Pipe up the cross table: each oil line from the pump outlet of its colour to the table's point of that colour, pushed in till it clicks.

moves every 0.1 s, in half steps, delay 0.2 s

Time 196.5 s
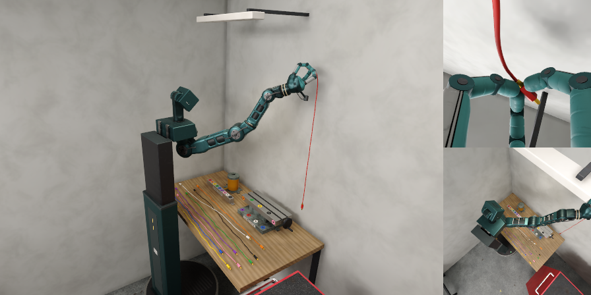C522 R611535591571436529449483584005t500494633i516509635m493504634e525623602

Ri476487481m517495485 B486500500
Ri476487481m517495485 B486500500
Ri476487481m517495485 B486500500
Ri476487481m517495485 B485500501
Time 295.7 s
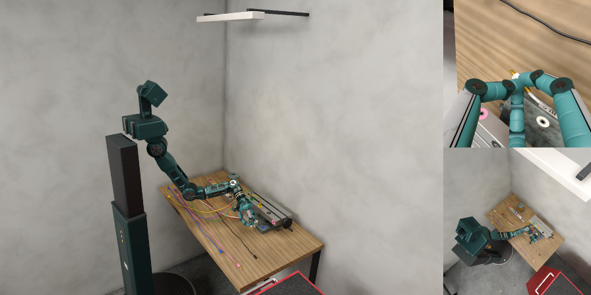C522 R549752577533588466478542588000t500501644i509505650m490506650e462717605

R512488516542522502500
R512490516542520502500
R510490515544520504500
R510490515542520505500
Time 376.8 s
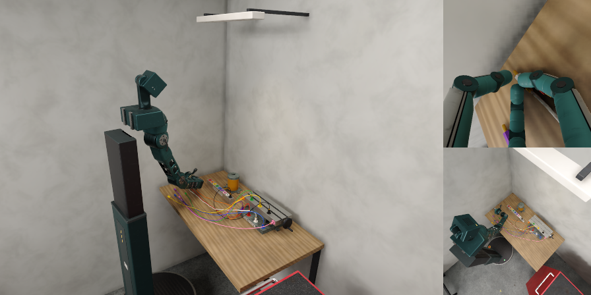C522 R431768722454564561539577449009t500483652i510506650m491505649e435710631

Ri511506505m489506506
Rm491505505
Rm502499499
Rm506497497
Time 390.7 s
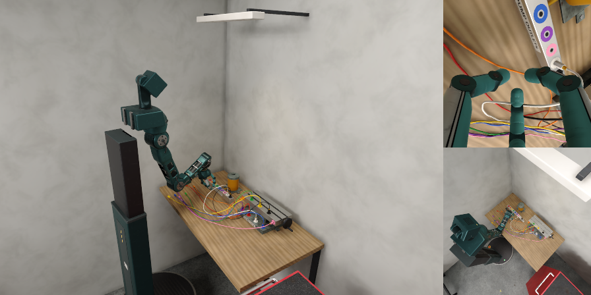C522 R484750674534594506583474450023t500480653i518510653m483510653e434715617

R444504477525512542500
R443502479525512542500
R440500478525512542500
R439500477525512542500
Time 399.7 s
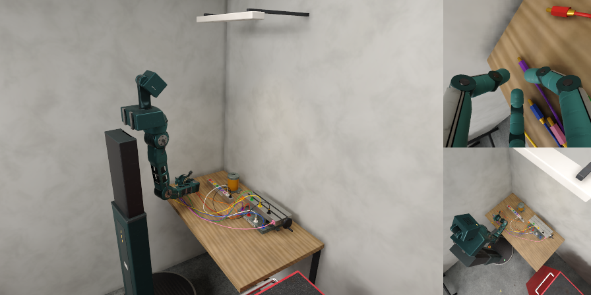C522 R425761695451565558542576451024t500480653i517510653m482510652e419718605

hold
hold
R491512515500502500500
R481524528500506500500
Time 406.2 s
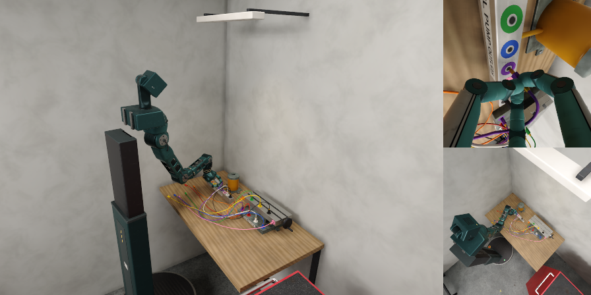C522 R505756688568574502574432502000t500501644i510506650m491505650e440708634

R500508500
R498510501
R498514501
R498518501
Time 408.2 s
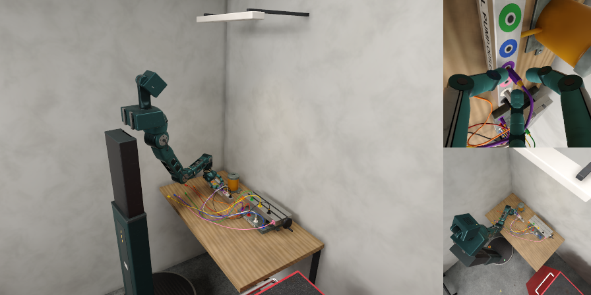C522 R505755688568574502574432502026t500478653i519511653m482511653e440707634

hold
Ri483490495m518490494
Ri478487487m522487487
Ri478487486m522488486
Ri479488484m521488484
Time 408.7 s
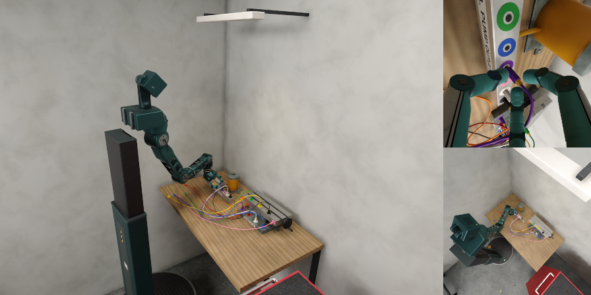C522 R506755688568574502574432502011t500479653i509505650m492505649e440707634

Ri479488483m520488483
hold
Ri480489484
Ri481489485
hold
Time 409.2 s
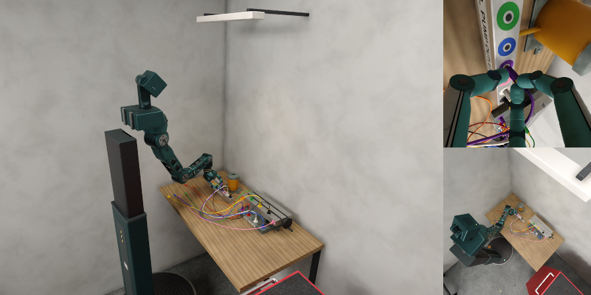C522 R505755688568574502574432502008t500479653i508504648m493504648e440707634

hold
R500508500
R503514500
R502518499
R500522500
R500528500
R502530499
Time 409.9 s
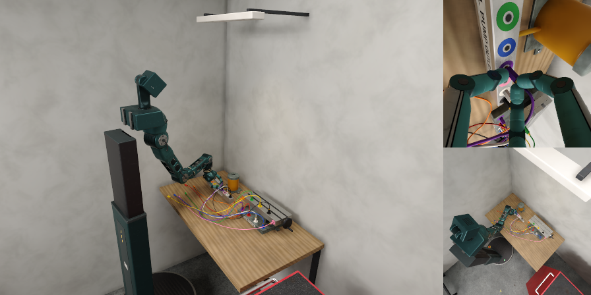C522 R506756688568573503573432502009t500479653i508504648m493504648e440707634

R503526500
hold
hold
R502508499t500501500i502501502m500500501
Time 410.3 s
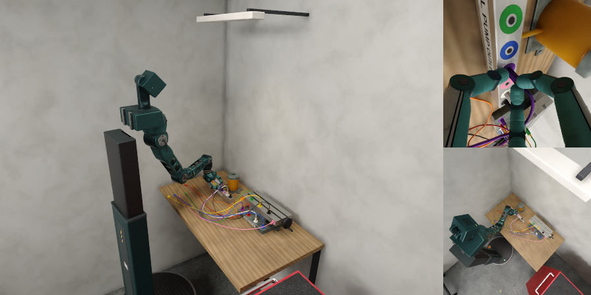C522 R506757688569572503572431501009t500479653i507504648m493504647e440707634

R502496499i513508506m487507506
R503494500i515508507m485509507
R503494500i513507505m485509506
Ri502501501m491505503
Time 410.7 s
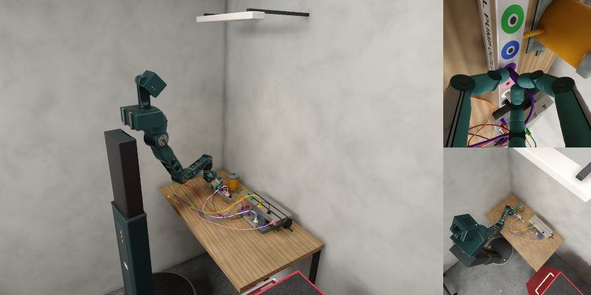C522 R505757688568574502574432502017t500480653i514508651m487507651e440708634

R496492498i497498498
R483474498m498501500
R464454500501500502500m500500499
R444450506511506507500m502499499
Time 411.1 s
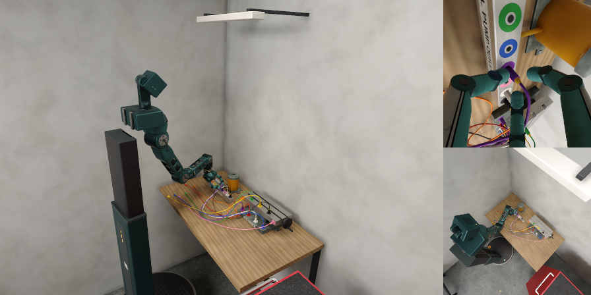C522 R505755688568574502574432502029t500480653i519511653m477513655e440708634

R431460509521512517500m503498499
R430486504527514527500m505497499
R438510498527516535500
R443520492524518540500m503498499
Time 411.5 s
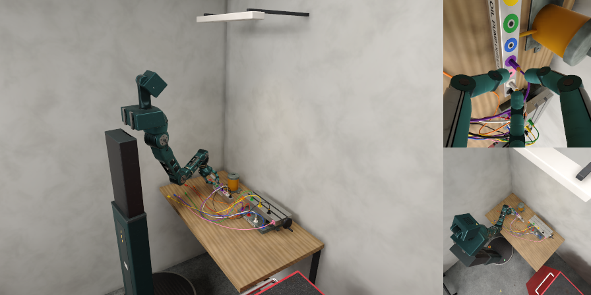C522 R492746689561579507579439491027t500480653i518510652m479512654e436710630

R443516489520516542500
R443512486519514544500
R444510483519514544500
R444508480517514545500
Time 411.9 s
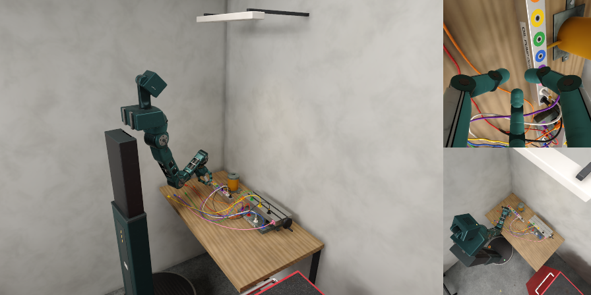C522 R479750687537591515591467473024t500480653i518510652m482510653e435713624

R444506477517514545500
R446504476516512546500
R445502475516510546500
R443500473514510547500
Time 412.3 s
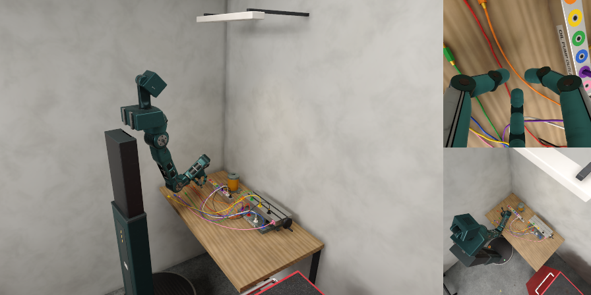C522 R466751683508596525592502461024t500480653i518510652m482510653e432715617

R443500473514510547500
R443500473513510546500
R443502473513510546500
R442504474514510547500
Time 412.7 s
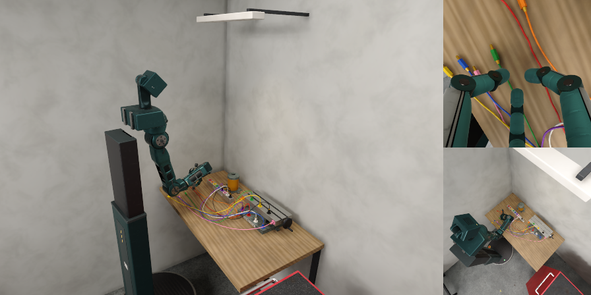C522 R453751678478591535582537457024t500480653i518510652m482510653e428717609

R440510476514510547500
R434524480512510544500
R433538486511510540500
R450546498507506525500
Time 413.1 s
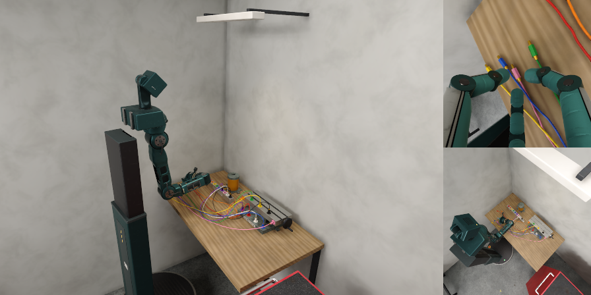C522 R440752673452575546561566456024t500480653i518510652m482510653e421718603

R471544508503502510500
R488526507
hold
hold
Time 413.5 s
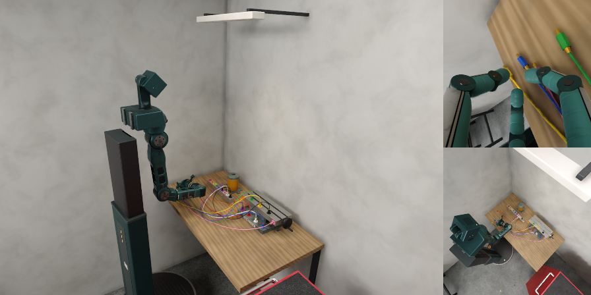C522 R430761673443564551548577457024t500480653i518510652m482510653e418718602

R500500500
R498502501
R490506513
R481512525500498500500
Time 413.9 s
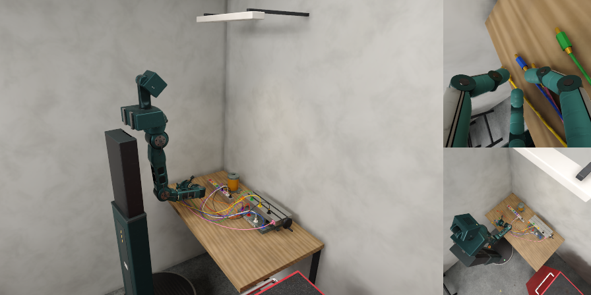C522 R430761673443564551548577457024t500480653i518510652m482510653e418718602

R479516529
R480520526500496500500
R482526522
R485528517500498500500
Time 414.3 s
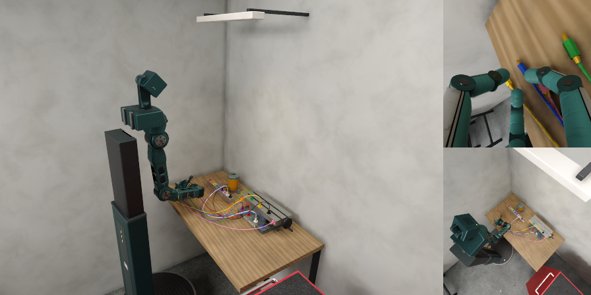C522 R426764678442564550549576458024t500480653i518510652m482510653e419718603

R490524510
R495518504
R500510500
R500504500500502500500
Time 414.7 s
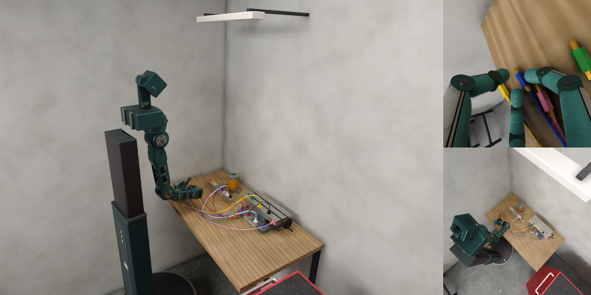C522 R424769681441564549549576459024t500480653i518510652m482510653e421718605

R500502500500516500500
R499502498500526500500i500500501
R499502498500522500500
hold
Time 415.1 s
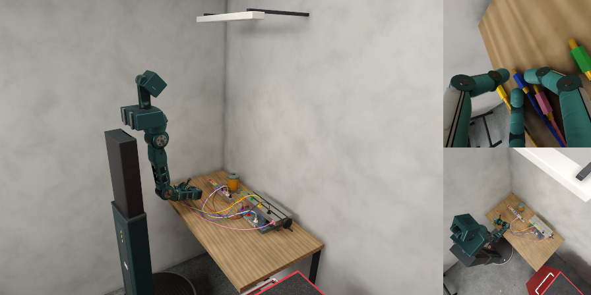C522 R424770681445564553546577455022t500480653i517510652m484510652e417718602

Ri501501501
hold
Rt500504500i498499501m501499501
R499504498t500506499i496498500m503498500
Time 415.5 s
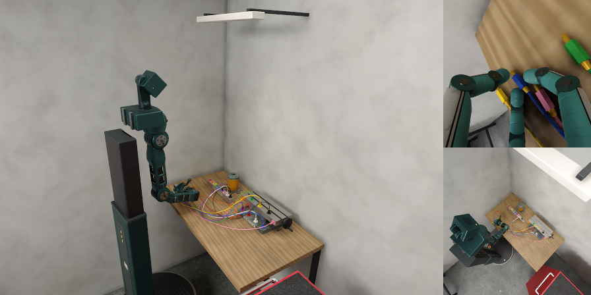C522 R424770681449564557543577452022t500480653i516509652m484509652e416718600

R499506498t500506500i495497500m504498501
R498506501t500505500i495497500m504498500
R498506501t500505500i499500500m499500500
Rt500508496i488493493m511494494
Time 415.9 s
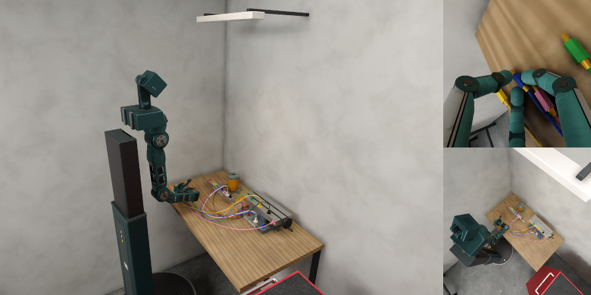C522 R424770680449564557543577452013t500486653i512507653m487508652e416718600

Rt500519487i473485479m526485481
Rt500527479i463478464m537479466
R500502500t500524480i460477458m539477460
Rt500521482i460477456m539477458
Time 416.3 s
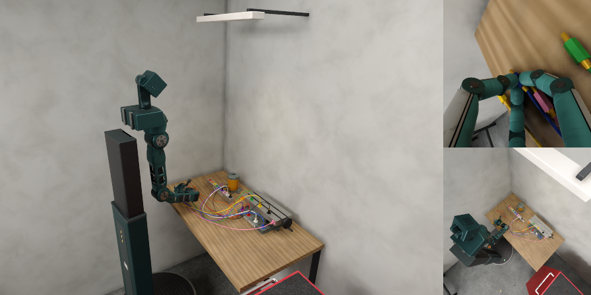C522 R424770681449564557543577452000t500498646i510506651m489506651e416718600

hold
hold
R500492500
R501480502
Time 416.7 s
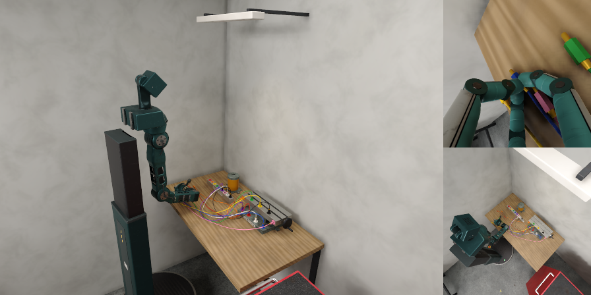C522 R424770681449564557543577452000t500501644i509505650m490506650e416718600

R504466505
R506460508
R510462513500504500500
R515470519500510500500
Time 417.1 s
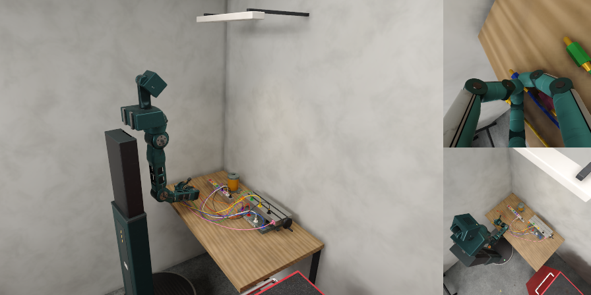C522 R424765681449564557543576452000t500501644i509505650m490506650e415718599

R520484525500514500500
R524498527500516500500
R524514527500516500500
R518526524502512499500
